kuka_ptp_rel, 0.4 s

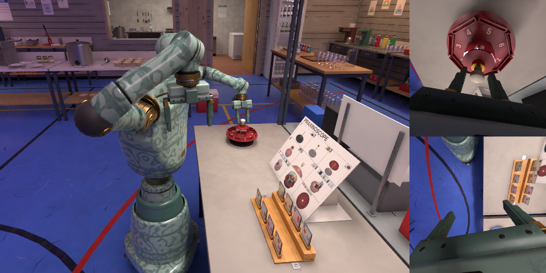R joints 169 73 -117 114 -127 161 -149, 323 -374 420, 2 0 -100, 85 53 2, 110. L joints 81 93 -82 119 122 -76 -20, 392 390 135, 17 -33 -93, 89 46 0, 48. Torso joints 295. Base. Camera 550 -1024 715, -24 87 -44, 96 27 0

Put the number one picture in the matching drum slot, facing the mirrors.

R: PTP_REL {A1 0.11, A2 0.04, A3 -0.09, A4 0.00, A5 -0.06, A6 0.06, A7 -0.10}
L: PTP_REL {A1 0.67, A2 0.19, A3 1.25, A4 0.42, A5 1.34, A6 -1.99, A7 1.30}
